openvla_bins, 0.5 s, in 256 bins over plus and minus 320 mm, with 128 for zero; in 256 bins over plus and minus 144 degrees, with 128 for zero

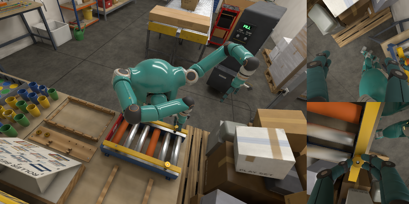R 154 162 950, -13 67 73, 2 -73 68, 18, tips 0 -20 144, 12 15 146, -12 15 146. L 478 -41 923, -13 67 73, -77 40 -50, 126, tips 0 75 145, 12 -74 147, -12 -74 147. Base. Camera 930, 12 -67 -73

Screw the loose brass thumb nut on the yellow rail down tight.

128 128 128 123 152 155 7 128 128 128 128 128 128 128 128 128 128 128 128 128 128 128 255 128 128 128 128 128 128 128 128 128 128 128 128
